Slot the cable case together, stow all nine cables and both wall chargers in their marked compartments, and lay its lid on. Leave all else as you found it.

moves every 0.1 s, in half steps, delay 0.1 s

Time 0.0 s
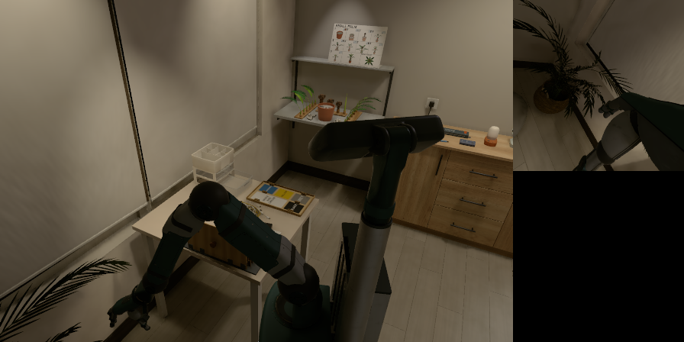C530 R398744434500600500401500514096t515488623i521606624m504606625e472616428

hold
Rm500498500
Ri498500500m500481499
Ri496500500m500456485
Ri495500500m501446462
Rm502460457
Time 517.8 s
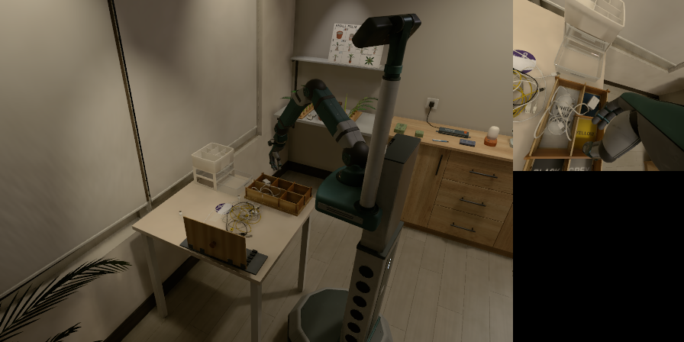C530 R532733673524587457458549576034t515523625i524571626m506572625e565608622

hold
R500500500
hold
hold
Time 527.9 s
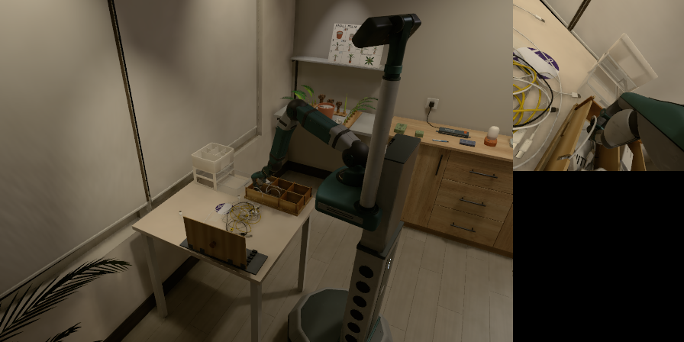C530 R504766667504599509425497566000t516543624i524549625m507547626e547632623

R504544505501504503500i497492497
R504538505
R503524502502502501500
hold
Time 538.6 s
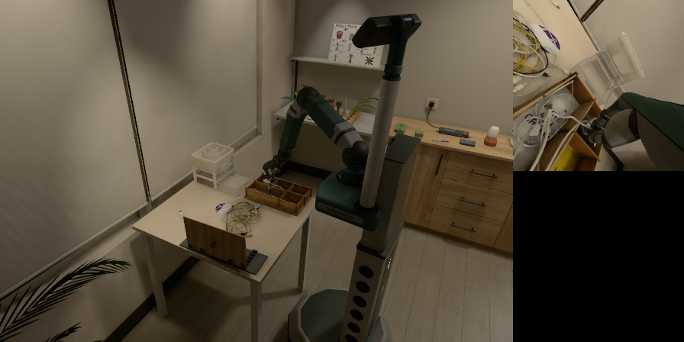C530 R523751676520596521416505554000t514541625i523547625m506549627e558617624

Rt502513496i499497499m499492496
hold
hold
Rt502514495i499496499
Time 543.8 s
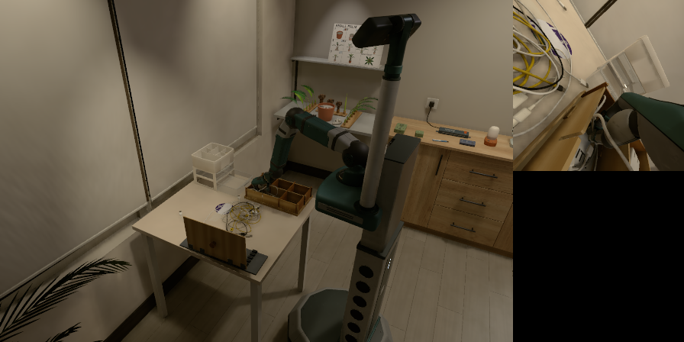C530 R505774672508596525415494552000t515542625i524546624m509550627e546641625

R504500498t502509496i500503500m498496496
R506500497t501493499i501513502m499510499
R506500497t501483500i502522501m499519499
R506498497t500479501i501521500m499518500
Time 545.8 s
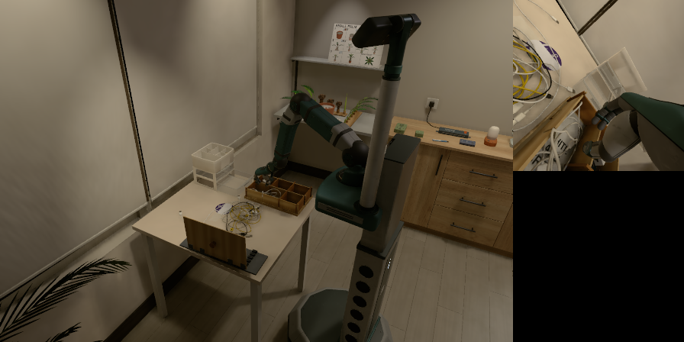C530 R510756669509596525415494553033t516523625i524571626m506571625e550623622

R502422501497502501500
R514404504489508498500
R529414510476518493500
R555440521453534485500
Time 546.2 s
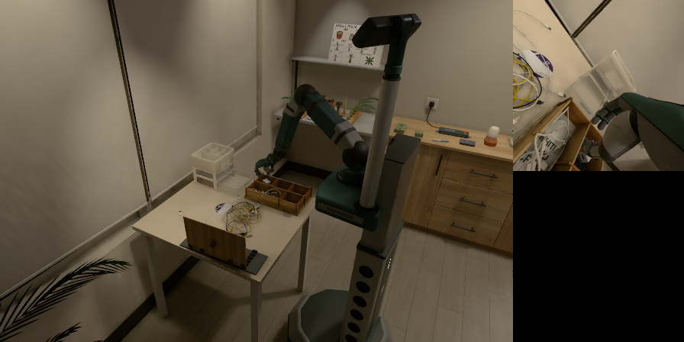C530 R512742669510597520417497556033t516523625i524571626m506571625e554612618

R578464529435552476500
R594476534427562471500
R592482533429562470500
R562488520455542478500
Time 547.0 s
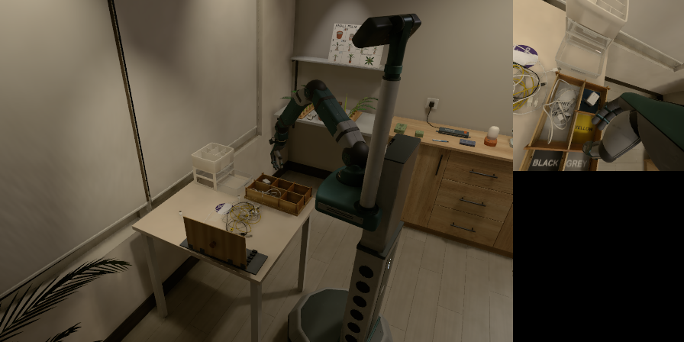C530 R533732674525586456458551575033t516523625i524571626m506571625e566609624

hold
hold
R467510476500490500500t500503500i500498500m500499500
R434520455500482500500t500508498i499496499m500496499
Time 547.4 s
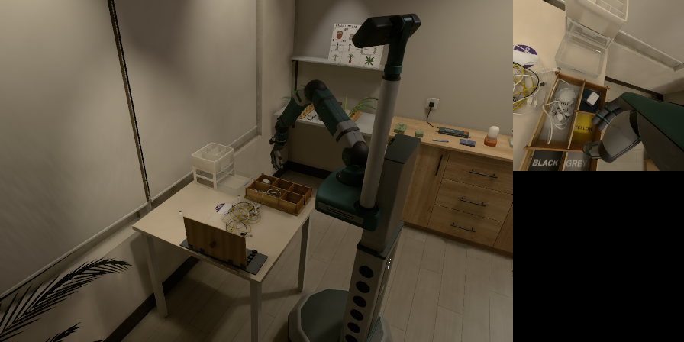C530 R533733674525586456457551575033t516523625i524571626m506571625e566609624

R415526444500478500500t500504500i500498500m500498500
R413524443500478500500t500507498i500496499m500496499
R416524442500478500500t499500500i500499500m500499500
R417524440500480500500t499497500
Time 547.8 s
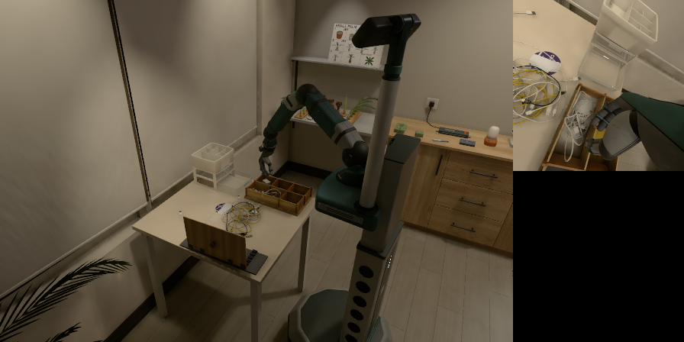C530 R514738661533586461445552566021t515531623i524566625m506567625e554614619

R416524442500480500500
R417524440500480500500t500497501
R416524442500480500500
R421522445500480500500
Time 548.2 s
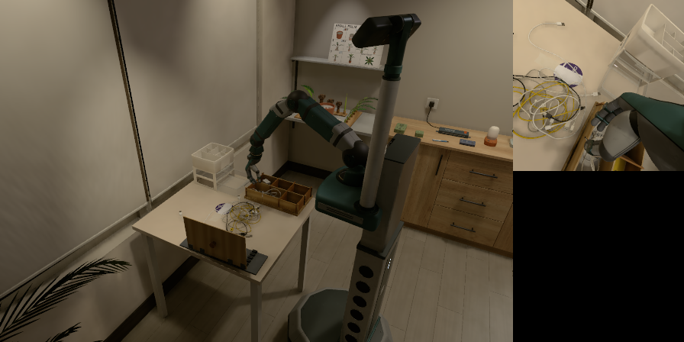C530 R499743650538585465437552558026t515526624i523567625m506567625e546618615

R449514464
R480506486502496501500
hold
hold
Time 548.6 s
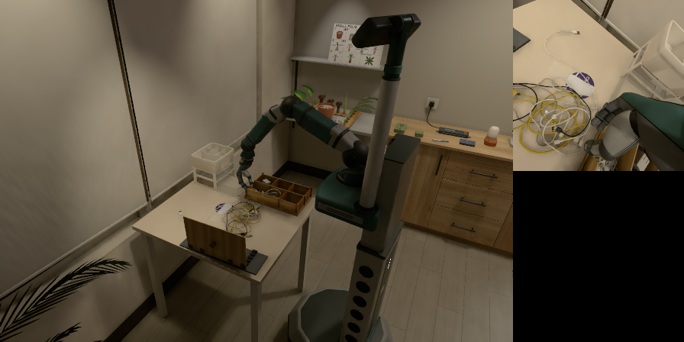C530 R490745645541586468433552553026t515526624i523567625m506567625e540622610

R484512472502462497500t500505500i500496500m500496500
R469526445502422492500
R462536430503402490500t500501500i500501500m500501500
R464536431502400492500t500505499i500499500m500499500
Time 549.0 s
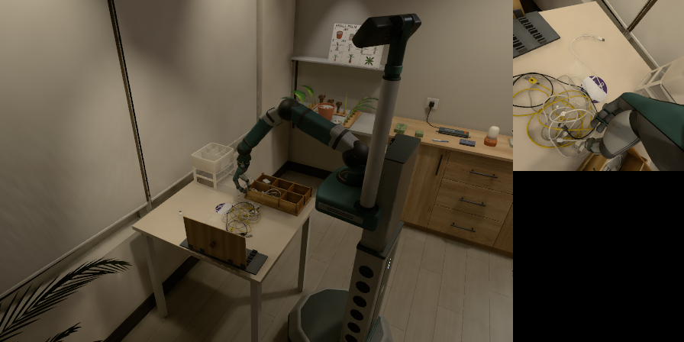C530 R486750637553584490419554521019t515530624i523564625m506564625e534626606

R467534430502400492500t500499500i500501500m500501500
R470536432501402491500t501505499i500497500m500497500
R474542437500406493500t501510497i500495498m500495498
R482550448500418496500t501514496i499493498m500493498
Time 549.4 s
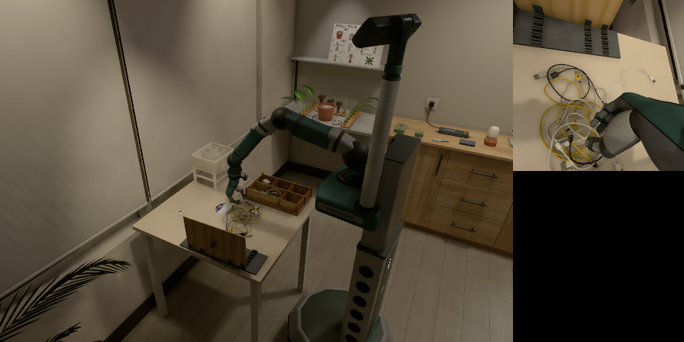C530 R480757624551581529427559464012t516535623i523562625m506562624e527633597

R496556475499448497500t499496501i500502501m500502501
R510558499t500497501i500501501m500501501
R511538509t499491503i501503502m500503502
hold
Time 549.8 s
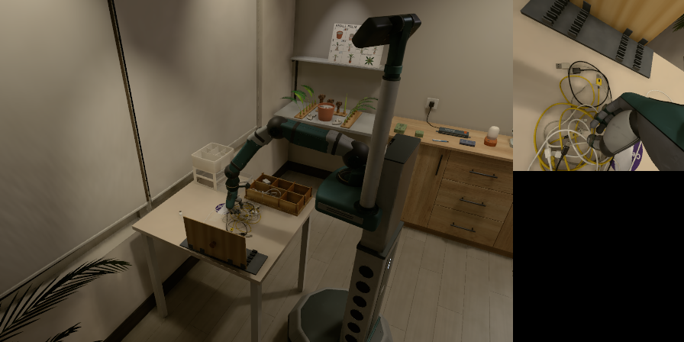C530 R480768622545580539438560449011t515535623i523562625m506562625e525641596

R500500500i500501500
hold
R501502503
R502508508500502500500
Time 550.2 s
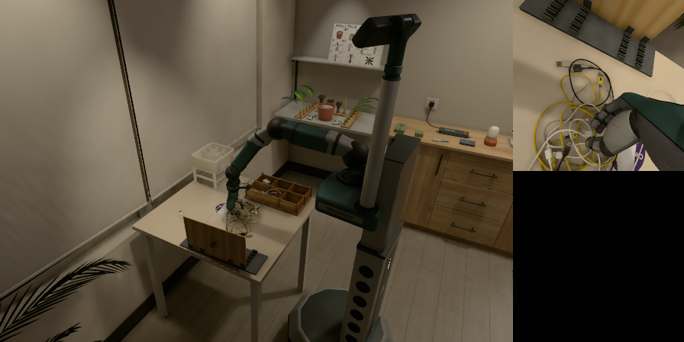C530 R480768622545580539438560449016t515532625i523562625m506563626e525641596

R504516514500504500500
R505522515500504500500
R508520514
R507518511500502500500
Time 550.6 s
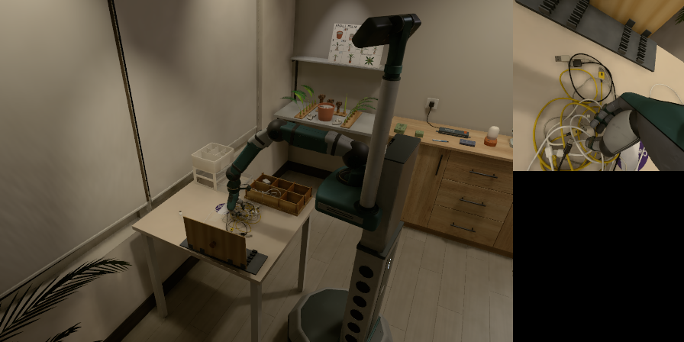C530 R481771625546580538437560450016t515532625i523563625m506563626e525644597

R508516509
R506510506500502500500
Rm500501500
hold
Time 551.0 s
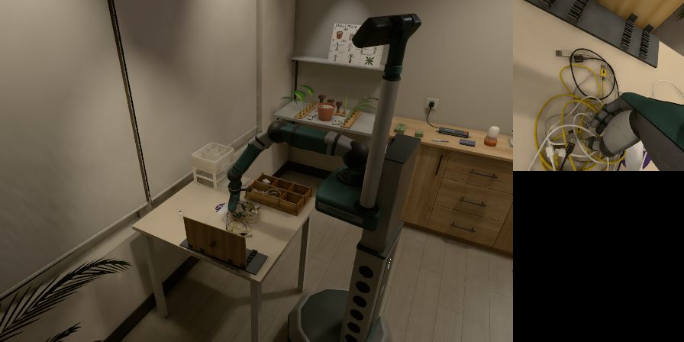C530 R482773626546580538436560451015t515532625i523562625m506561625e525646599

hold
hold
Ri501500501
Rt500503500i501499501m500500501
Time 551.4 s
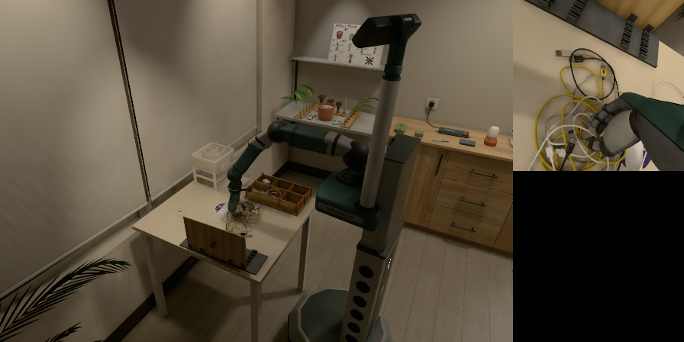C530 R482773626546580538436560451015t515532625i524562625m506561625e525646599

Rt500506500i500495500m500496501
Ri500494500
Rt500506500i500494500m500495500
Rt500505500i500494500m500495500
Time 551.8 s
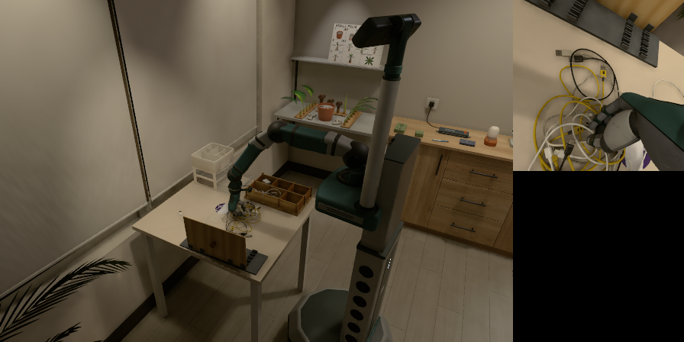C530 R482774626546580538436560451005t515537625i524557626m506557625e525646599

Rt500505500i500493500m500495500
Rt500506500i500493499m500495500
Rt500506499i500494498m500494499
Rt501507499m500494499
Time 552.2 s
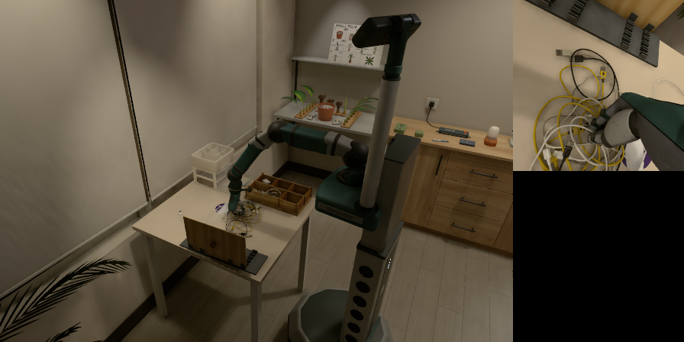C530 R482774626546580538436560451000t514540626i525551626m506553626e525646599

Rt501507497i498497499m500496498
Rt502514495i497495498m499494496
Rt503519493i497492497m499491495
Rt503519493
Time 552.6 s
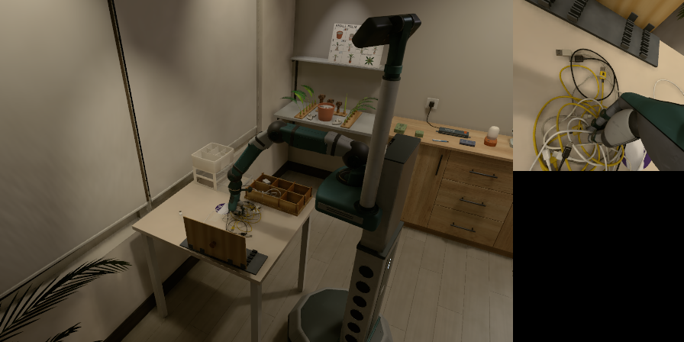C530 R482774626546580538436560451000t514542625i524549625m507551626e525646599

R500496500
R500490500i497492497
R500480500
R500468500
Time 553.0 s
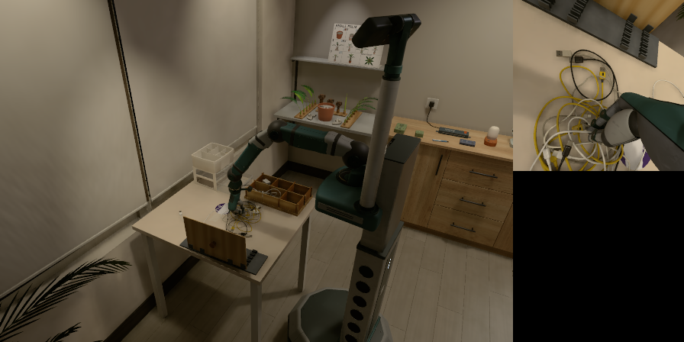C530 R482772626546580538436560451000t514542625i524549625m508551626e525645599

R500454500
R500442500
R500454500
R500478500
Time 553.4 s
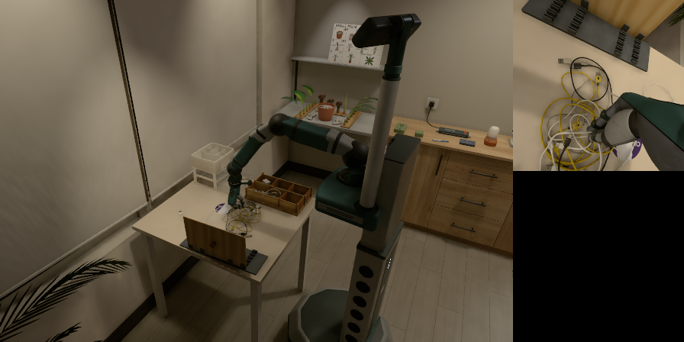C530 R482763626546580538436559451000t514542625i524549625m508551626e526638598

hold
hold
hold
hold
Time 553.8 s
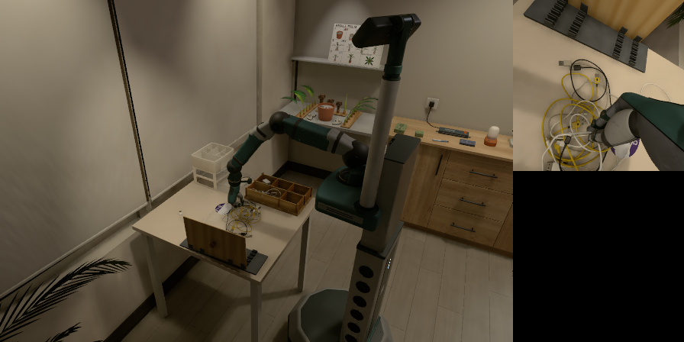C530 R482761626546580538436560451000t514542625i524549625m508551626e527636598

hold
hold
hold
R497450505501508503500
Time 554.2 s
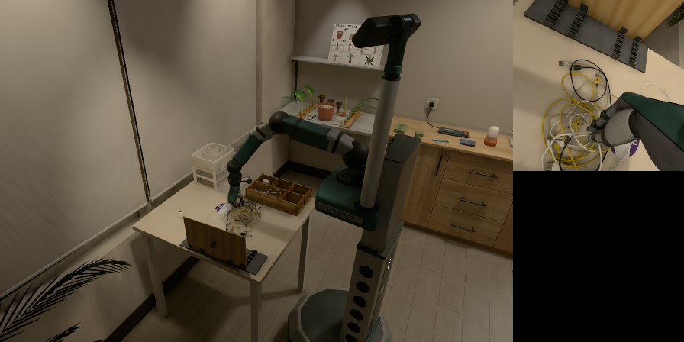C530 R482761626546580538436560451000t514542625i524549625m508551626e527636598

R493402512502516504500
R492376514501520505500
R493378512501522505500
R490378513500522504500
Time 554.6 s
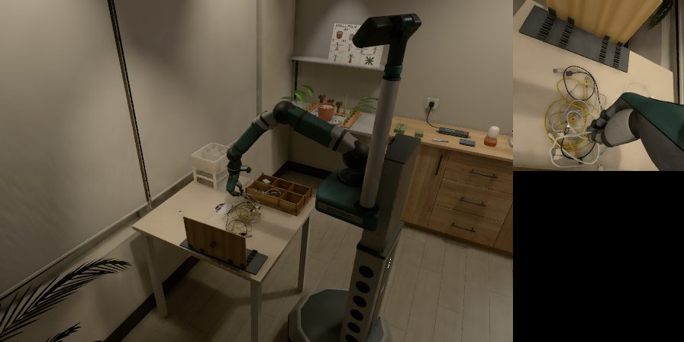C530 R481740628548582533429558460000t514542625i524549625m508551626e532619597

R490376513501520503500
R493376512501520503500
R494376510500520504500
R495374509500520504500
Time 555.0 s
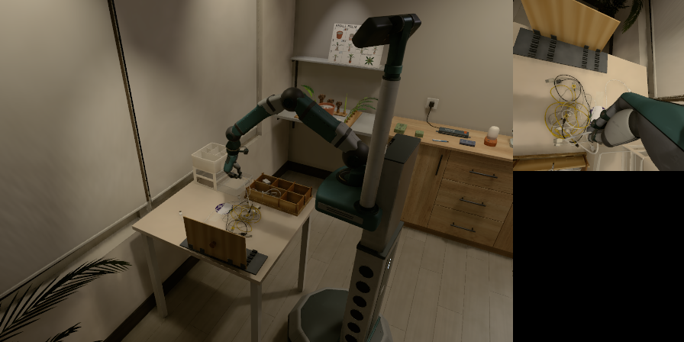C530 R479717630549583527423556470000t514542625i524549625m508551626e538609595

R496372507500520504500
R499372506501520503500
R499372506499518502500
R499372506499518502500
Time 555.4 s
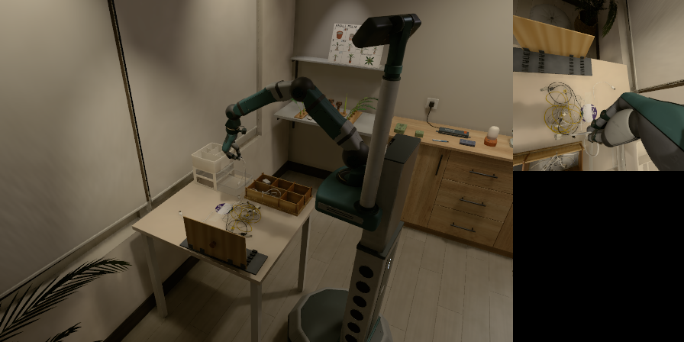C530 R479691631550584521417553482000t514542625i524549625m508551626e546597591

R499370506500518504500
R500370504500518504500
R500370504498518503500
R500372504499520502500
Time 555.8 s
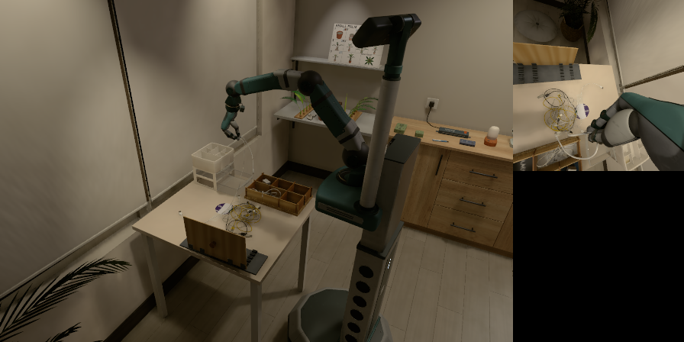C530 R478664632549586514414551492000t514542625i524549625m508551626e553590588

R501374505498520503500
R503374506500518504500
R504378505500518504500
R509384505500518504500
